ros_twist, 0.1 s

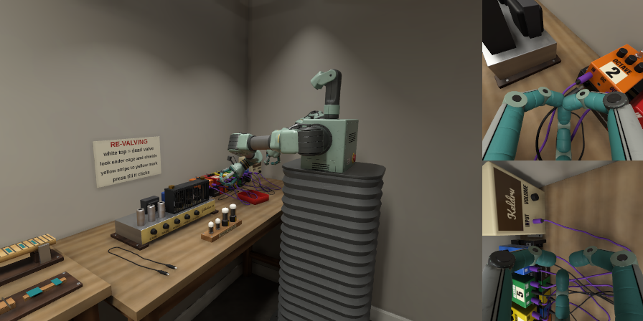R 516 -391 161, 46 -33 -82, -66 49 -57, 20, tips 0 -18 133, 16 9 132, -15 9 133. L 586 51 112, 51 65 -57, 84 -23 50, 1, tips 0 8 130, 8 -1 134, -8 -2 134. Base. Camera -263 1154 482, 54 -83 -17, -84 -55 1

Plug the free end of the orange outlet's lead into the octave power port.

right_twist: {linear: {x: 0.000, y: 0.000, z: 0.000}, angular: {x: 0.00, y: 0.00, z: 0.00}}
right_gripper: {position: 0.020}
right_thumb: {thumb_x: 0.000, thumb_y: 0.000, thumb_z: 0.000}
right_index: {index_x: 0.000, index_y: 0.000, index_z: 0.000}
right_middle: {middle_x: 0.000, middle_y: 0.000, middle_z: 0.000}
left_twist: {linear: {x: 0.045, y: -0.009, z: -0.029}, angular: {x: 0.12, y: 0.04, z: -0.48}}
left_gripper: {position: 0.002}
left_thumb: {thumb_x: 0.000, thumb_y: 0.000, thumb_z: 0.000}
left_index: {index_x: 0.000, index_y: 0.000, index_z: 0.000}
left_middle: {middle_x: 0.000, middle_y: 0.000, middle_z: 0.000}
cmd_vel: {linear: {x: 0.000, y: 0.000}, angular: {z: 0.00}}
